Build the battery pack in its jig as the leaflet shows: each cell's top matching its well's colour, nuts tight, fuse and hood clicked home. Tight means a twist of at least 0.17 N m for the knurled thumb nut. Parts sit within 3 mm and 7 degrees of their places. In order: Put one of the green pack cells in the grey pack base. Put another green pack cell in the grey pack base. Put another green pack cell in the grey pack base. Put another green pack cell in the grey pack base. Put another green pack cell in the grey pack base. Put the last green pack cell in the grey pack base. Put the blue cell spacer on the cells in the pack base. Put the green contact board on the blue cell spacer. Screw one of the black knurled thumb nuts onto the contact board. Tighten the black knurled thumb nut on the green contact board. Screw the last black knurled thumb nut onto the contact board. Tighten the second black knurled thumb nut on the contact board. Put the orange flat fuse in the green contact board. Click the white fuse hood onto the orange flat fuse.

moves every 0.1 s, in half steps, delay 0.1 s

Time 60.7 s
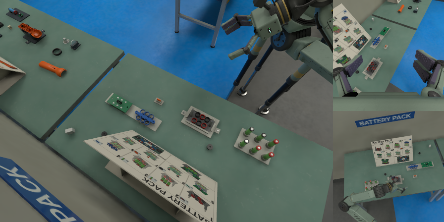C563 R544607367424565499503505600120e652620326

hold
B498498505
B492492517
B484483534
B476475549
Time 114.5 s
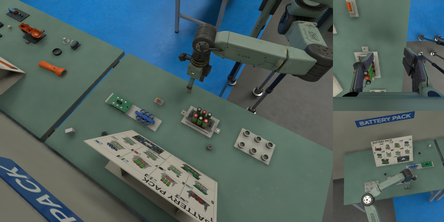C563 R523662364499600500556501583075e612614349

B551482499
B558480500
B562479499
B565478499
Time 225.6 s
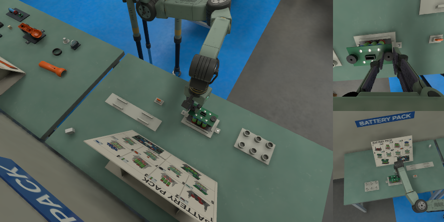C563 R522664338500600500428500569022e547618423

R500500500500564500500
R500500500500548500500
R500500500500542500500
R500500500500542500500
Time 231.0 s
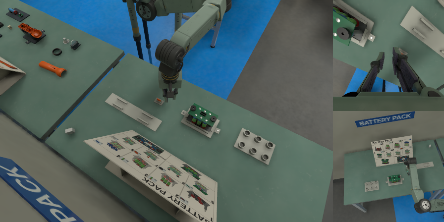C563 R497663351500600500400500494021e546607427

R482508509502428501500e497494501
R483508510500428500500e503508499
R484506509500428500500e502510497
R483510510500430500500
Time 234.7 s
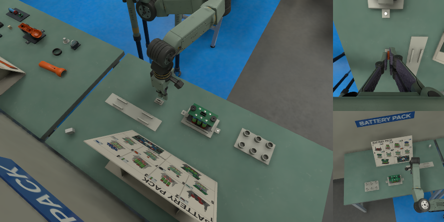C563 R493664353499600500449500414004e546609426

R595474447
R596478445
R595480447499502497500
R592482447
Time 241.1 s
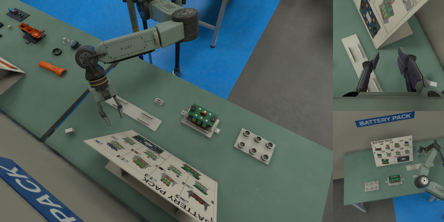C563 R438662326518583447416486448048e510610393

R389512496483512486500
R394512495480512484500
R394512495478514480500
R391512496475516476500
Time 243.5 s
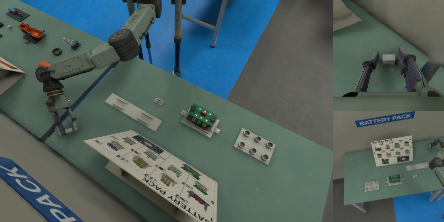C563 R384682321525556421405500470046e454622383

R500500500500500500460
hold
hold
hold
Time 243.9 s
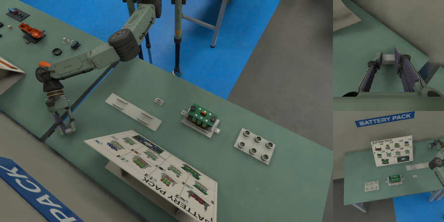C563 R384682321525556421405500470030e454622383

hold
hold
hold
R500470500
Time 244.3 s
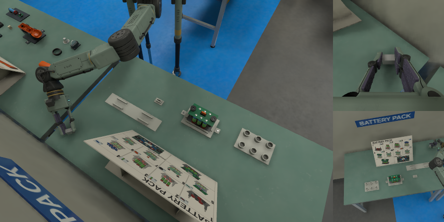C563 R384682321525556421405500470030e454622383

R507444500
R539432503
R574446505500502500500
R599460505503512499500
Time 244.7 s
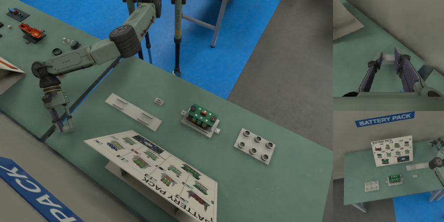C563 R386673322525556421405500470030e458617384

R608474506504522501500e647476505
R612482507504524501500e655488515
R612488507503520499500e652506522
R612488507503518499500e645516532
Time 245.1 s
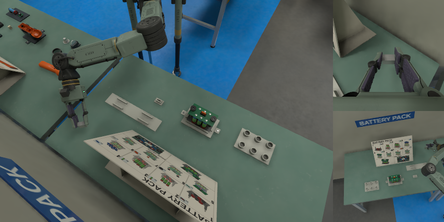C563 R407667323514558420402499482030e486611385

R612488507503518499500e641510546
R610486506503518499500
R612486507503518499500
R612486507502518501500
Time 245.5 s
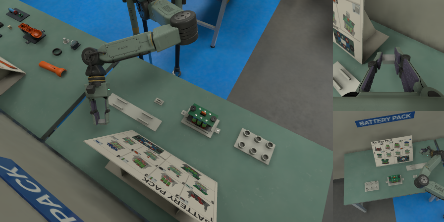C563 R430664325504559419400500496030e515612395

R615488506500518500500e616498597
R609488507500518500500e602498602
R609488507500518500500e590500608
R609488507500516500500e579504611
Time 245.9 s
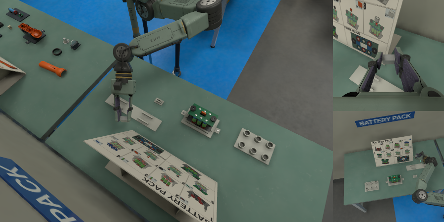C563 R453661327493559420400500509030e538611414

R612488507500516500500e568504613
R611486508500518500500e555498613
R612486507500518500500e543492610
R609488507499518502500e528490597
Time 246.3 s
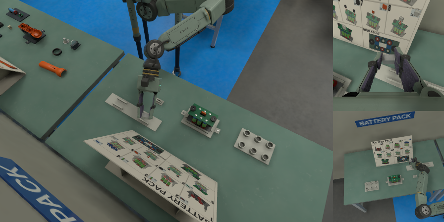C563 R476658328483559421402500521030e552612437

R609488507499518502500e522494591
R614486508497520501500e522518578
R612486507498522499500e527558563
R610488506497528501500e531604543
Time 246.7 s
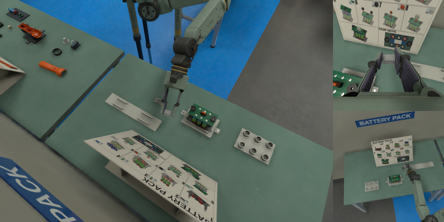C563 R499656330472558424406499534030e558612456

R608490506496532502500e526626525
R604494508496524502500
R594498509497512501500
R574504505
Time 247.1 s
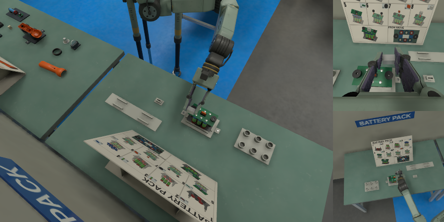C563 R521653332458556429414499550030e563633463

R547510503501504498500
R522510500501502498500
hold
hold
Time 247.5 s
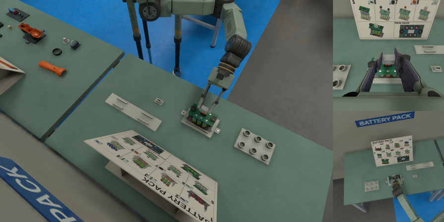C563 R532654333456556430415499553030e563639464

hold
R500502500
R500508500
R500512500
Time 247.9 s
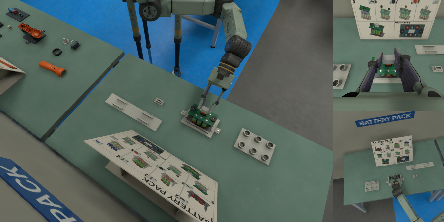C563 R533655333456556430415500553030e563639464

R500512500
R500510500500502500500
R500512500
R500512500
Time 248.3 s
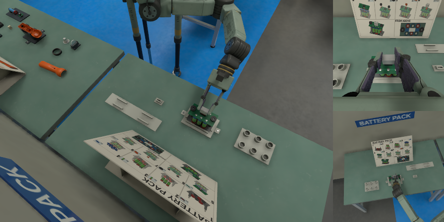C563 R533657333456556430415500553030e563640464

R500512500
R499512502
R500512500
R500512500
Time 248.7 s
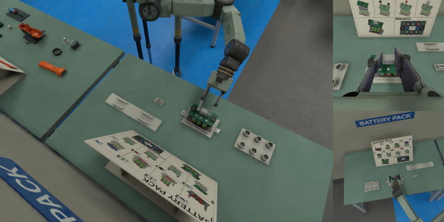C563 R532659333455556430416500554030e563642464

R500514500
R500512500
R500512500
R500514500500500500500
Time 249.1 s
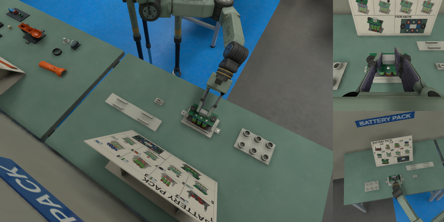C563 R532662333455556430416500554030e563643465

R500518500
R500524500
R500528500
hold
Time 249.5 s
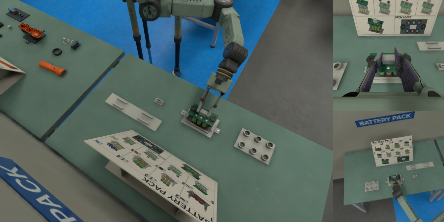C563 R533662333455554429415500553030e563644465

R501502498500500500500
R500502500503500499500
hold
hold
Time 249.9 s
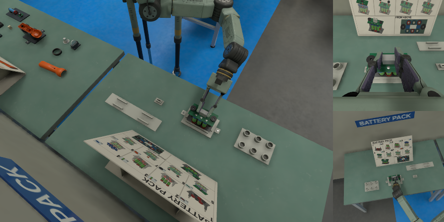C563 R533662333455555430415500553030e563644465

hold
hold
R500500500501502498500
R500498500
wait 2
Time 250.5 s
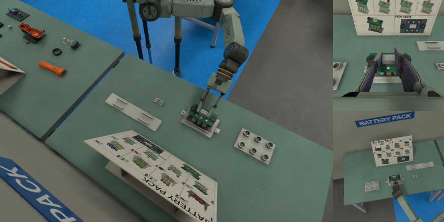C563 R533662333455556430416499554030e563643464

hold
R500496500498500499510
R500496500498500499509
hold
hold
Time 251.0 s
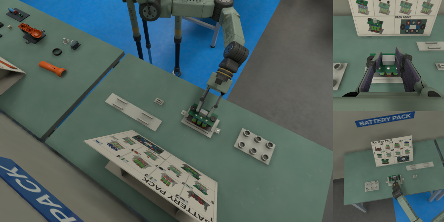C563 R533661333455555430416500554039e563643465

hold
hold
R504474508
R512448521502500501540
R530436548500500500540
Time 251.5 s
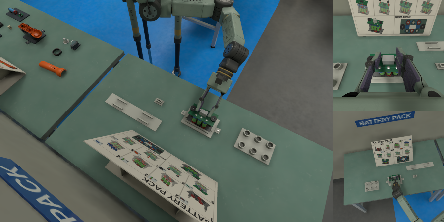C563 R533660333455556430416500554039e563643465

R546444571500500500540
R554456581500500500540
R552464580500500500538
R541474564
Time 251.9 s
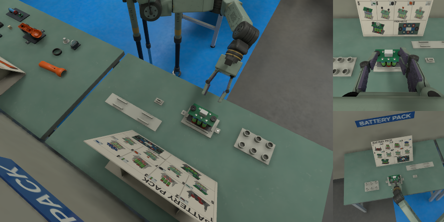C563 R541648346456556430415500553060e563639476

R529482546
R516492523
hold
hold
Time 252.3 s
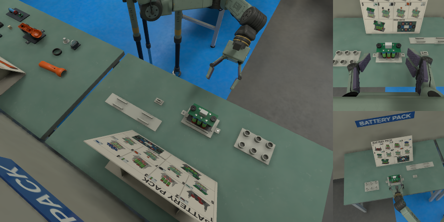C563 R547644356456556430415500553089e562640484

hold
hold
hold
hold
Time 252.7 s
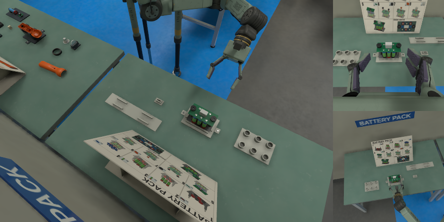C563 R547644356455556430416500554090e562640483

hold
hold
hold
hold
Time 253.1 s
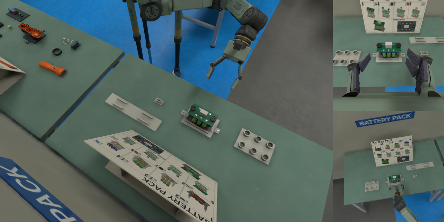C563 R547644356455556430416500554090e562640483

done
